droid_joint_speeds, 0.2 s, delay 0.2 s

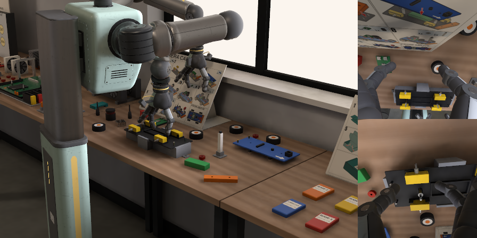R joints 96 1 -112 130 -69 -8 112, 267 5 882, -1 0 -100, -25 97 1, 62, tips 0 -41 145, 23 99 132, 0 39 146, -23 99 132. L joints 109 36 -117 102 -71 11 -101, 536 203 961, 1 0 -100, 26 -97 0, 75, tips 0 47 144, 23 -103 129, 0 -46 146, -23 -103 129. Torso joints 754. Base. Camera -624 -1819 1623, 44 83 -33, 88 -47 0

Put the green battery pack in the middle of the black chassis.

[0.19, 0.06, 0.00, 0.15, 0.05, 0.10, -0.28, 0.57, 0.000, 0.020, -0.003, 0.000, -0.001, -0.003, 0.000, -0.032, -0.008, 0.000, -0.001, -0.003, 0.00, 0.00, 0.00, 0.00, 0.00, 0.00, 0.00, 0.40, 0.000, 0.000, 0.000, 0.000, 0.000, 0.000, 0.000, 0.000, 0.000, 0.000, 0.000, 0.000, -0.001, 0.000, 0.000, 0.00]
